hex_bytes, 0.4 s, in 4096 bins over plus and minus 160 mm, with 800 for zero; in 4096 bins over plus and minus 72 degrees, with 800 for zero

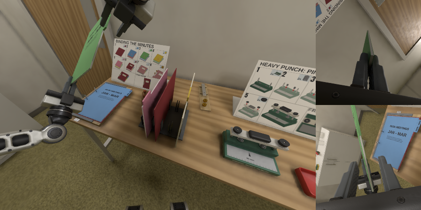R -127 64 373, -66 60 46, 74 62 26, 34. L -341 245 383, 0 -38 92, -62 -72 -30, 5. Base. Camera 491, 0 71 71, 100 0 0

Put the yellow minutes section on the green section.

69CCEE5E25CE7308F6B15BCE7A87EB9397649CDFFF800800800
